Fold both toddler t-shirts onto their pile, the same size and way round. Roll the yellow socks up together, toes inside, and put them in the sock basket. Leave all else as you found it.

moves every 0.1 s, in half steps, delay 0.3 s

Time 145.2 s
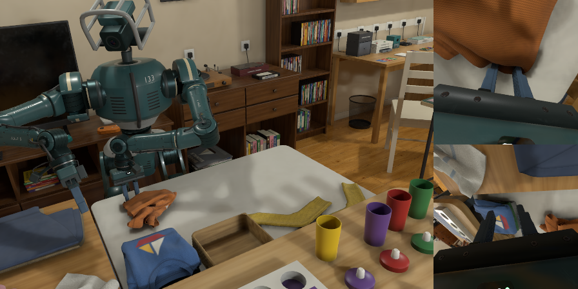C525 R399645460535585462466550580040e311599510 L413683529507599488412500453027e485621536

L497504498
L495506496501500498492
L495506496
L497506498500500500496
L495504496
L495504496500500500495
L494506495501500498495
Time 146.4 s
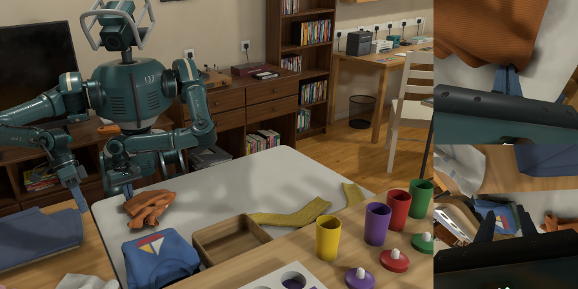C525 R399645460535585462466550580040e311599510 L411683528507599488412500452003e482622536

R500500500503500500500 L499502502
R500500500504498501500 L498498503
R499500502504498501500 L498492503
R498500506504500501500 L499486504
R497502508506500502500 L499482504
R497502510506498502500 L499482504
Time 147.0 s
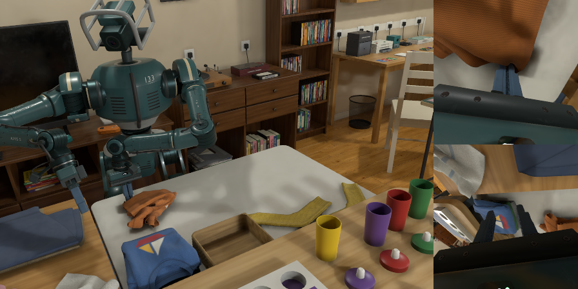C525 R399645460535586464465548581040e311599510 L411682528507599488412500452003e482621536

R496502512506498502500 L500480503
R497502515508498503500 L502476504
R495502516509498504500 L503472502502500501500
R496504522510498503500 L506468502502500504500
R497506528512498504500e497492500 L510464503500502507500
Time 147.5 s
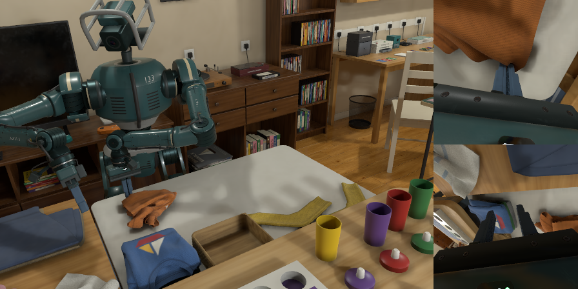C525 R399645463534589469464543583040e311598510 L411677530507599488412500452003e482619535

R497508535514496505500 L515460503499500509500
R499510542515496506500 L522456504500500510500
R500514547516498505500 L526452504500500510500
R501516553516498505500 L529452504500500510500
R501516553516496505492 L532456504500500510500
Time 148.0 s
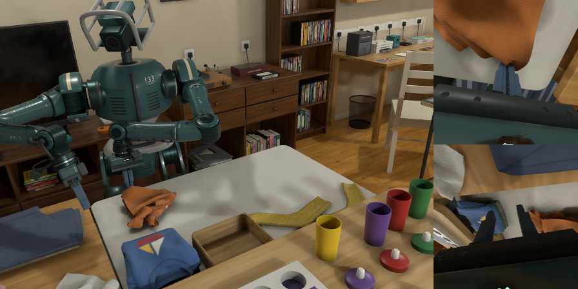C525 R398646470532593480460532586040e311597510 L413668530501599488412495452003e489616535

R502516551515496503500 L536462501500500510500
R504516550514496505500 L537470500500502510500
R504516550514496505500 L540474497499502512500
R506518546512498504500 L542478493497500510500
R505520544510498503500 L547480490497500510500
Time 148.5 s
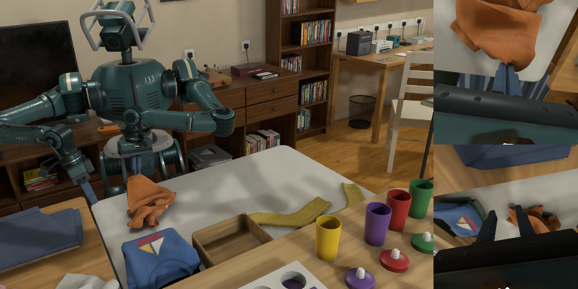C525 R399651484529596494457518588032e312599510 L422656531491599488413487453003e503612540

R507520542510498503500 L549482486499502512500
R508520540510496503500 L551486485500502510500
R507520537509496504500e510502493 L549488484499500509500
R505518534508498503500 L545490483499500509500
R505516531506500502500 L543494485500500507500
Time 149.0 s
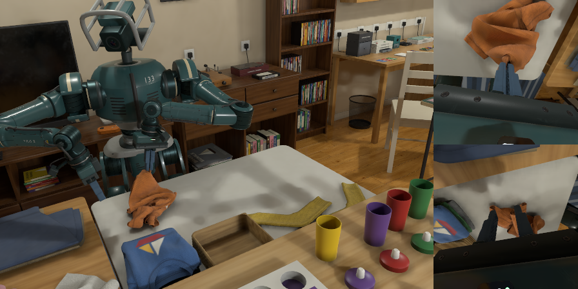C525 R400656497525597506454507588032e313601509 L436650528480597487414476454003e519611551

R504514525506498502500 L538496485501500506500
R505512521506498502500 L531496488499500504500
R503508512 L517498493
R501502506 L507500497
hold
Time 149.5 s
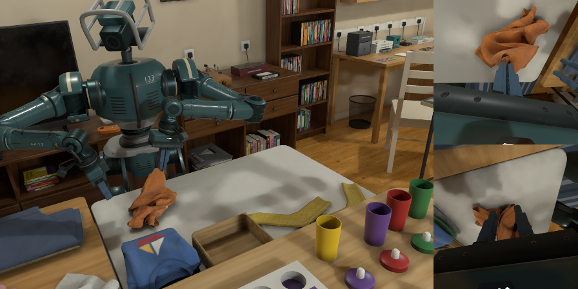C525 R402661504523597512452500588032e315602508 L446648524474595486416470455003e529611561

hold
hold
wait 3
R509504501
R518510506498500503500
R526516509496500505500
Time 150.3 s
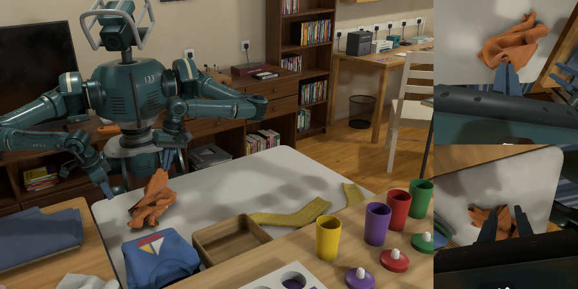C525 R402661505523597513452500588032e315602508 L447648524473595486416470455003e529611562

R529518508496500505500
R530522507495500506500
R530526507495500506500
R527530507497500508500
R523532506497502508493
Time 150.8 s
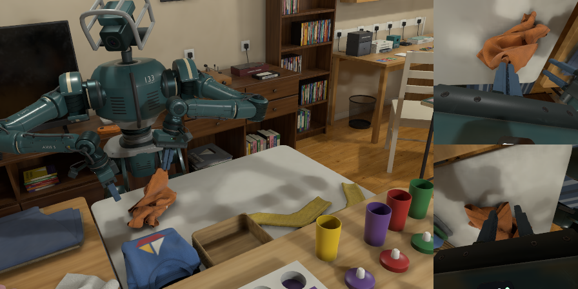C525 R409665507519598510452500588032e324605503 L447648524473595486416470455003e529611562

R516534505495502506500
R512534504
R510534503e515510496
R507532500
R504528501
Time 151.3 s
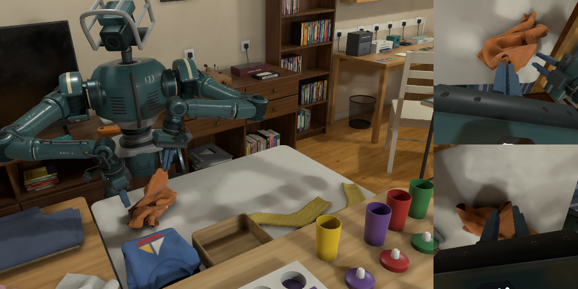C525 R414674508513599507453500588025e333609499 L447648524473595486416470455003e529611562

R503522500
R502514501
hold
R500500500
hold
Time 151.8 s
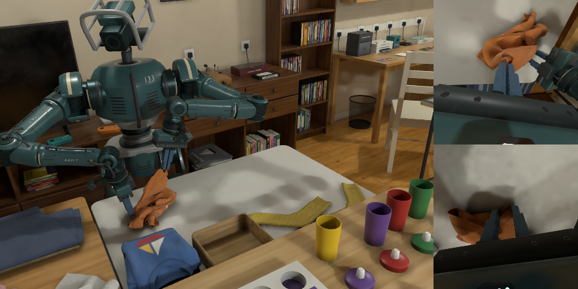C525 R415681508513599507453500588025e335612499 L447648524473595486416470455003e529611562

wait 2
R500502500
R500504500
R500506500
R502506501
R502506501
R500506500
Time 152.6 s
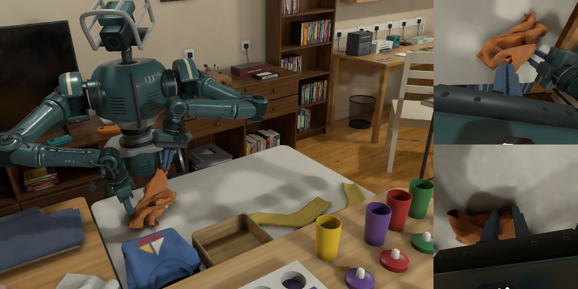C525 R415682508513599507453500588025e335612499 L447648524473595486416470455003e529611562

R500506500
R502506501
R502506501
R500506500
R500506500
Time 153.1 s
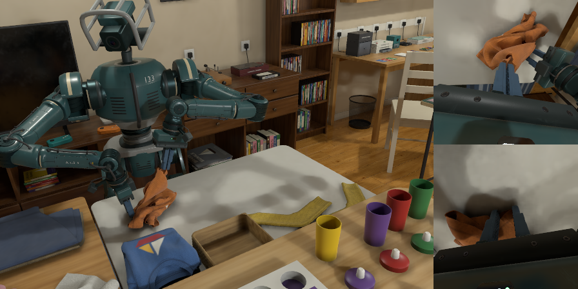C525 R416683509513599507453500588025e336613499 L447648524473595486416470455003e529611562

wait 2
R500506500500500500495
R501506498
R502506494500500500494
R503506492
R502506494500500500495
R502506494
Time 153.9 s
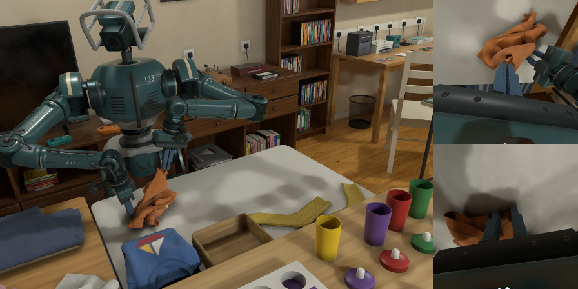C525 R416683509513599507453500588016e336613499 L447648524473595485416470455003e529611562

R502504494499500502495
R503506492499500502495
R502506494
hold
R500506497
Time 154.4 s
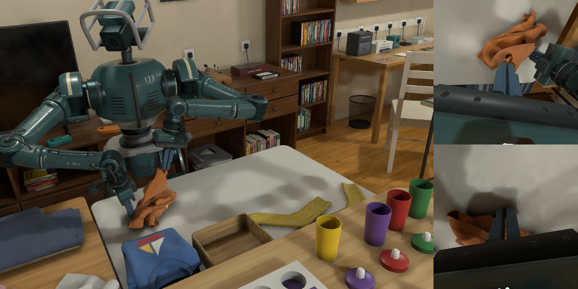C525 R417683507512599507452500588004e337613499 L447648524473595486416470455003e529611562

hold
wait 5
R498498499 L503496502
R498492499498500499500 L508492503
R498484499498498499500 L510490503498500499500
R496476499 L511490505
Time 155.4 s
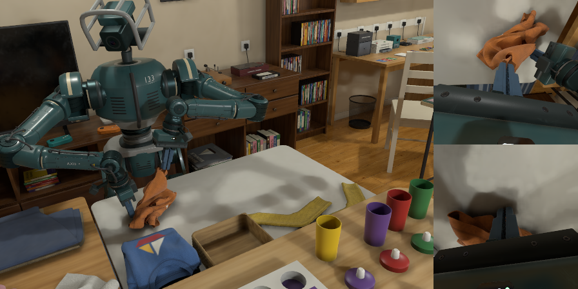C525 R417683506512599507452500588003e337613499 L447648524473595486416470455003e529611562

R496472499500498500500 L514486505498498496500
R498468499501498498500 L516484505
R498464499501498498500 L516484505498500496500
R498460499498496499500 L518482506498500496500
R500456500497494498500 L518480506496498495500
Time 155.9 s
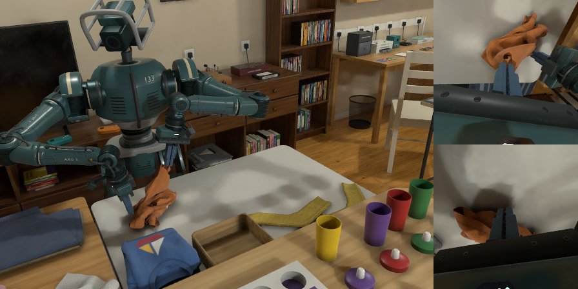C525 R416676506513599507451501587003e335610499 L451644525476596484416471454003e531608564

R500454500494490495500 L519478504494498495500
R500452500487486493500 L519478504492498494500
R501448498486484492500 L519478504490496493500
R502446497484484491500 L519476501490496493500
R501444496484482491500e486466502 L520476500490496493500e511478513
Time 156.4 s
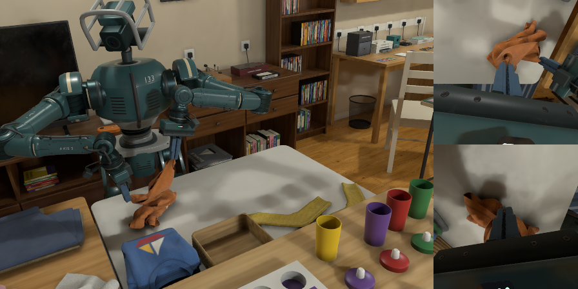C525 R416663506517598501444509582003e333604499 L456638526481596478415473455003e534605567

R504442495483482493500 L521476498490496493500
R504442495483482493500 L520474500490498493500
R504444495486484492500 L518474499490498493500
R504444495487486491500 L520476497492496494500
R505446494486486492500 L518478496492496494500
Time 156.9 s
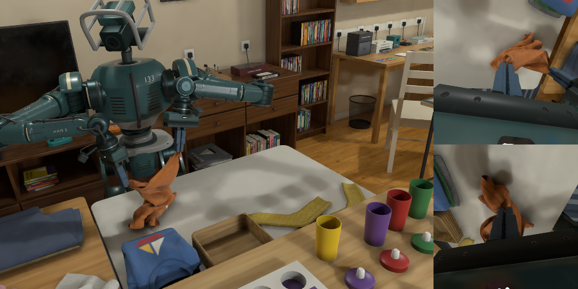C525 R417649505525597491433524571003e329596500 L461632526487594470415474455003e536600570

R505450494487486493500 L517480497492498494500
R505452494489488495500 L515480496494498495500
R504456495491488496500 L515482496494498495500
R504462495491490496500 L512484497495498496500
R502470497494492495500 L508488499495498496500
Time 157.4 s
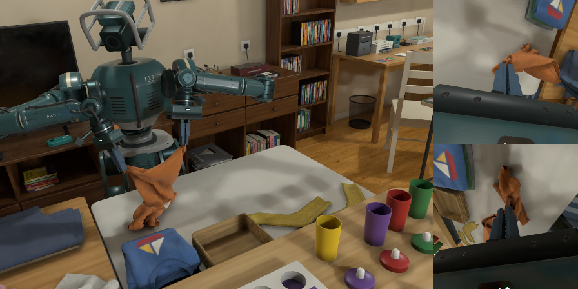C525 R418633503533593483427537557003e326591501 L466626525493592462415475454003e537596572

R501482498 L504494498
L501498498
hold
hold
hold
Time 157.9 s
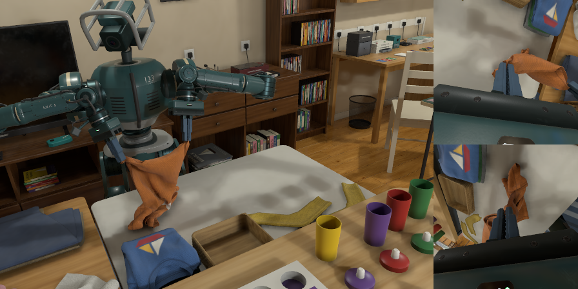C525 R418628503536591481425541552003e325589502 L468624525495591459415475454003e538595573

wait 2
R503492500496498499500 L503492500498500499500
R504482498491496499500 L507484500495498496500
R504474495487496498500 L509478501492498494500
R504472495487494498500 L509474501491498496500
R505468494486494499500e502476501 L511472498489496495500
R505464494484494498500 L514468498490496493500
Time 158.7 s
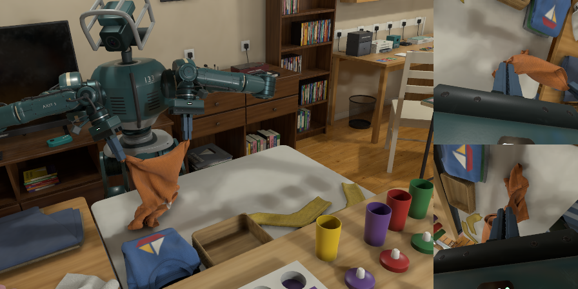C525 R419625502537590478424543549003e326587501 L469621525497590457415475454003e538593573

R507460493481492499500 L514464498489496492500
R509458491481492499500 L514462498487496493500
R510456490480492498500 L517460497486496492500
R508452489478492496500 L517458497486496492500
R508452489480490498500 L516456495484496491500
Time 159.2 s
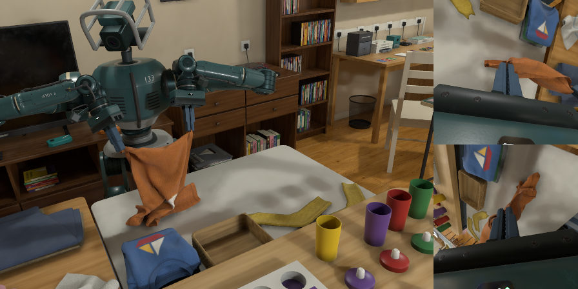C525 R421615500540585465422552535003e327581502 L473612524505585447415476454003e538589575

R511450485478490496500 L517454493484496491500e500474510
R513448485477490498500 L517452493484496491500e501466516
R512448487477490498500 L517450493484494491500e503464517
R511448485476492500500 L517450493484494491500e501468516
R512448484477494501500 L519450491484496491500
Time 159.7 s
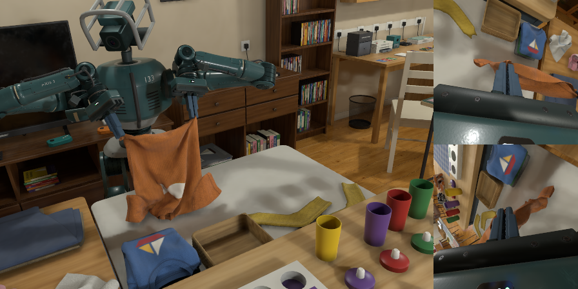C525 R423603497546576454421559519003e328576502 L477601523512577437414476454003e539582577

R515446483476494502500 L520452490486496492500
R516448482476494502500 L518452489486496492500e501478513
R513450482479494502500 L515452489486496492500e499468519
R513452482479494502500 L515452489486496492500e498474516
R514454481479494502500 L517454487486496492500
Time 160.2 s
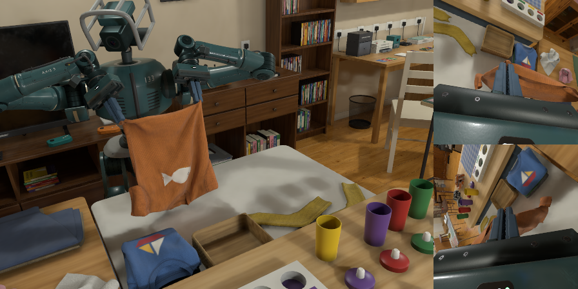C525 R427588493548565442420560500003e331570503 L482588520521566428415476454003e539576581

R514456481479496502500 L517458487487496493500
R513458482482496501500 L515460486489496495500
R513460485483496503500 L514460488489498495500
R513464485484496501500 L511464488489498495500
R511468485486496499500e501486506 L510470490491498496500
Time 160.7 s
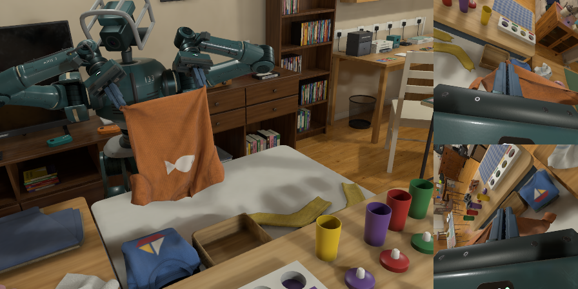C525 R430576488550554432419556485003e334566504 L486576517528555421415476454003e538571583

R508474489487496501500 L509474491494498495500
R507478490490496500500 L507478493494498495500
R504488495494498501500 L505488496
R501494498
hold
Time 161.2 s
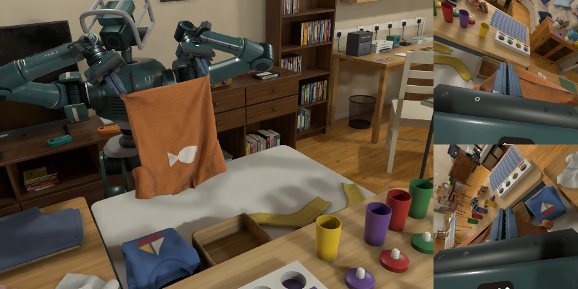C525 R433567485552546428419553475003e335563504 L489567514531547418414476454003e537569583

R500500500
hold
hold
hold
hold
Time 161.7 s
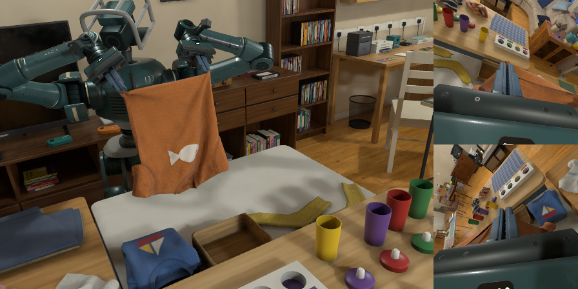C525 R433566484552545427419552474003e335562504 L489566514532546417414476454003e537569583

hold
hold
hold
hold
hold
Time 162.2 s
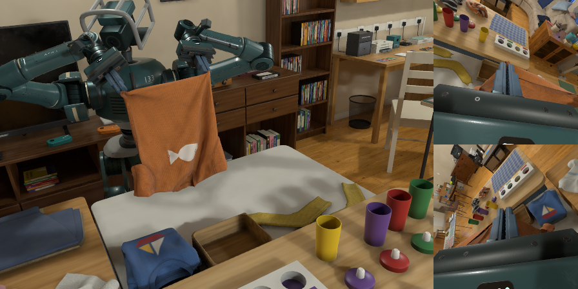C525 R433566484552545427419552474003e335562504 L489566514532546417414476454003e537569583

hold
hold
hold
hold
hold
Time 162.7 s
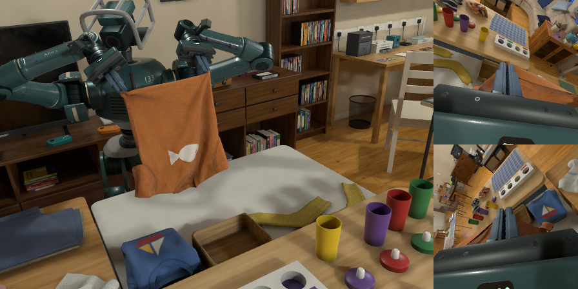C525 R433566484552545427419552474003e335562504 L489566514532546417415476454003e537569583

hold
hold
hold
hold
hold
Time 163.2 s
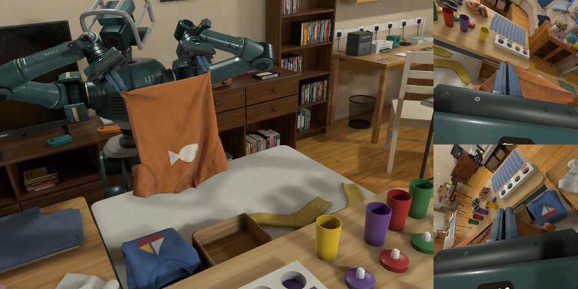C525 R433566484552545427419552474003e335562504 L489566514532546417415476454003e537569583

hold
hold
hold
hold
hold
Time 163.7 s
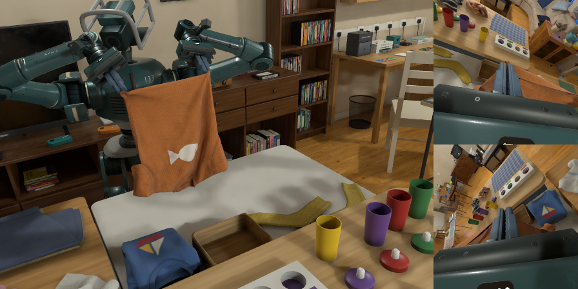C525 R433566484552545427419552474003e335562504 L489566514532546417414476454003e537569583

hold
hold
hold
hold
hold
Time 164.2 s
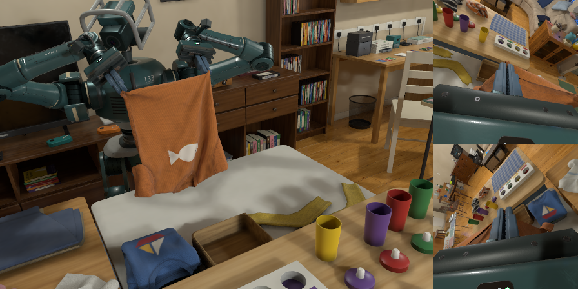C525 R433566484552545427419552474003e335562504 L489566514532546417414476454003e537569583

hold
hold
hold
hold
hold
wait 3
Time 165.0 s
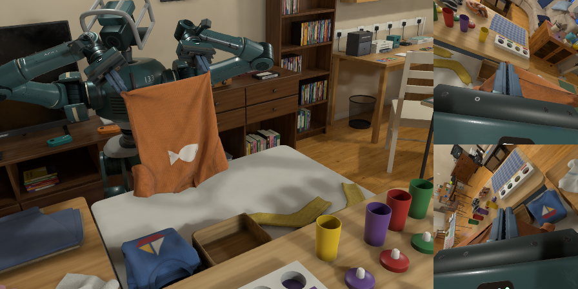C525 R433566484552545427419552474003e335562504 L489566514532546417414476454003e537569583

hold
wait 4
B499502501
B497505501
B495508502
B493512503
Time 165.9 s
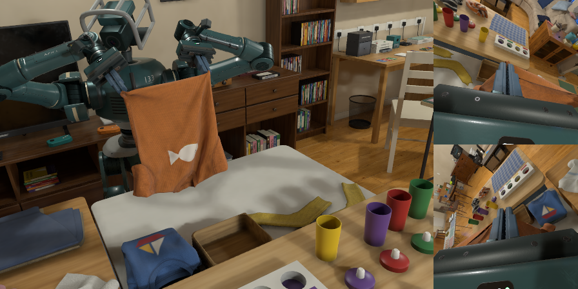C525 R433566484552545427419552474003e336562505 L489566514532546417415476454003e538569583

B491516504
B489519505
B487522506
B485525507
B483528508
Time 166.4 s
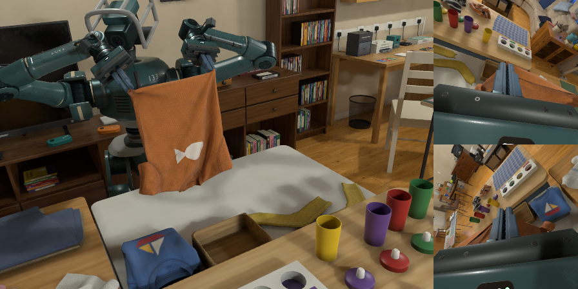C525 R440566491553545428419552473003e342562510 L496566521533546418415476453003e543569591

B482530508
B481532509
B479534509
B478536509
B478537510
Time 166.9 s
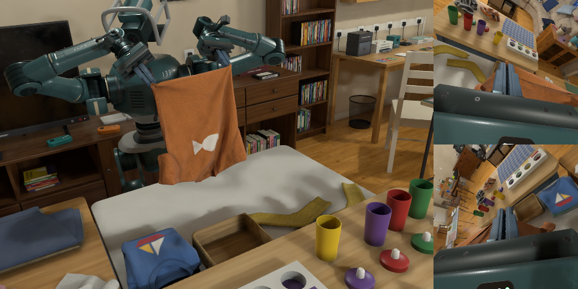C525 R455566505555545430420552470003e357562521 L510566537535546419417476450003e555569609

B478538511
B477539511
B476539510
B476538510
B477538510
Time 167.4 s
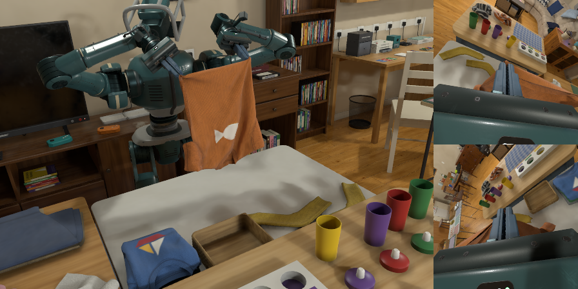C525 R474566525558545432421552467003e375562538 L528566559539546420419476447003e570569632

B478538510
L501500498 B478537510
B479534510
B480533509
B481531508
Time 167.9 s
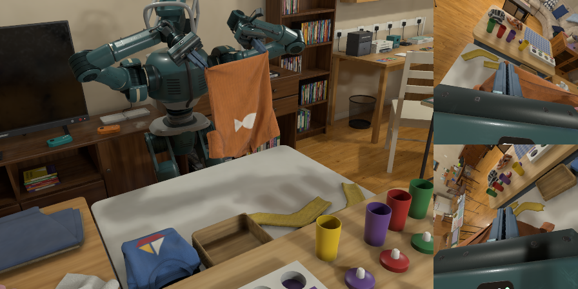C525 R491566544560545434422552465003e393562555 L543566580541546421420476444003e584569657

B483529507
B484526507
B486523507
B488520506
B490517504
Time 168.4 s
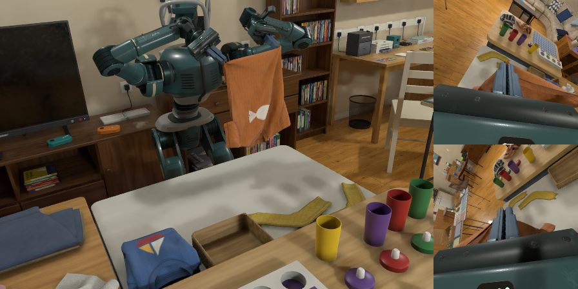C525 R505566562562545436423552462003e406562569 L556566599544546423422476442003e594569676

B492514503
B494510503
B497506502
hold
hold
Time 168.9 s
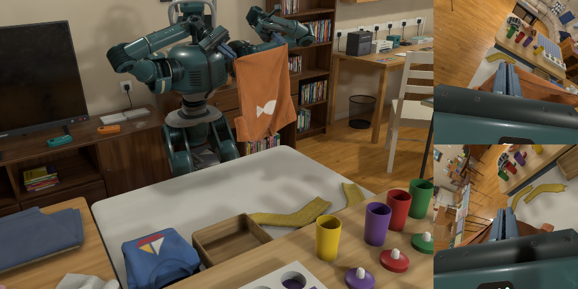C525 R513566572563545437424552461003e413562576 L563566611545546423423476441003e600569687

hold
hold
hold
hold
hold
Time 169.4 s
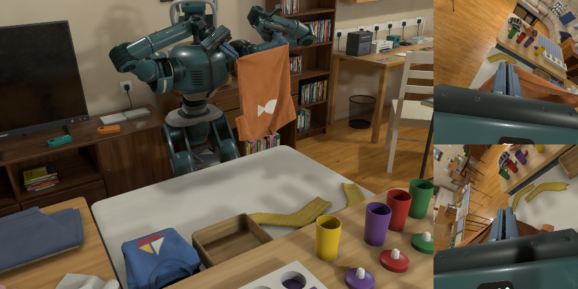C525 R514566573563545437424552461003e414562577 L564566611545546423423476440003e600569688

hold
hold
hold
hold
hold
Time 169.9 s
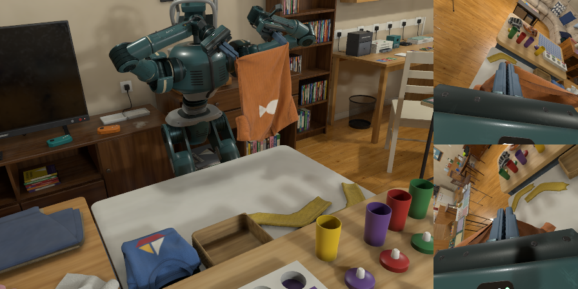C525 R514566573563545437424552461003e414562577 L564566611545546423423476440003e600569688

hold
hold
hold
hold
hold
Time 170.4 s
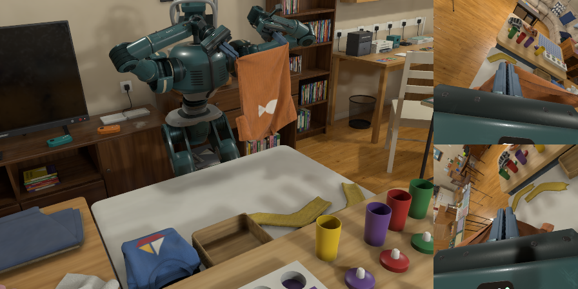C525 R514566573563545437424552461003e414562577 L564566611545546423423476440003e600569688

hold
hold
hold
hold
hold
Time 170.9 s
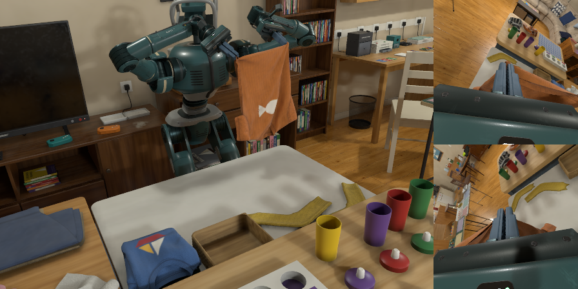C525 R514566573563545437424552461003e414562577 L564566611545546423423476440003e600569688

hold
hold
hold
hold
hold
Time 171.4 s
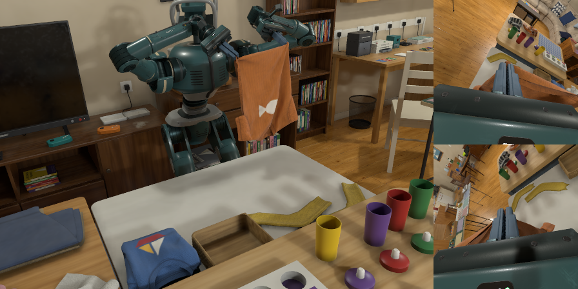C525 R514566573563545437424552461003e414562577 L564566611545546423423476440003e600569688

hold
hold
hold
hold
hold
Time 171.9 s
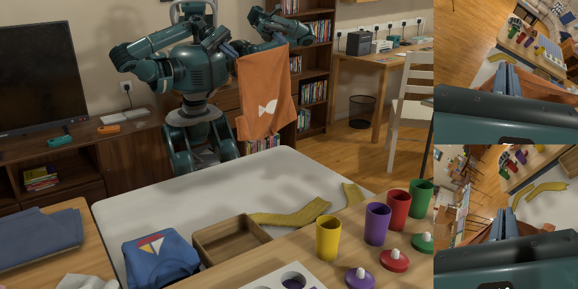C525 R514566573563545437424552461003e414562577 L564566611545546423423476440003e600569688

hold
hold
hold
hold
R484500505503500502500 L487500501503502502500
R467500511506502505500 L474500501506506505500
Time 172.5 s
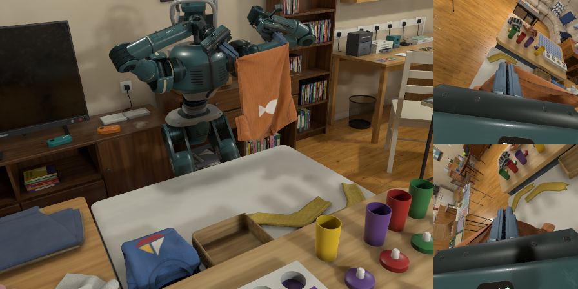C525 R514566573563545437424552461003e414562577 L564566611545546423423476440003e600569688

R458502514508502506500 L466500503506508505500e490480493
R459504515508502506500 L464502501508508506500e488472499
R458504517508504506500 L466504503508508506500e489476495
R458504517510504507500 L466506503508508506500e489484487
R458506517510502507500 L465508504510508507500
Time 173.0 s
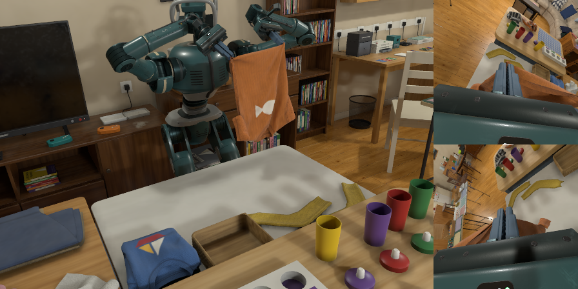C525 R506566576561550439422551464003e409562578 L558566612540551424421476443003e598565686

R458508517510502507500 L465508504510508507500
R458510517511504508500 L465508507510510507500
R461512519511504508500 L467510508513510507500
R463514520511504508500 L469514509513510507500
R465516521513504509500 L470516510511510508500
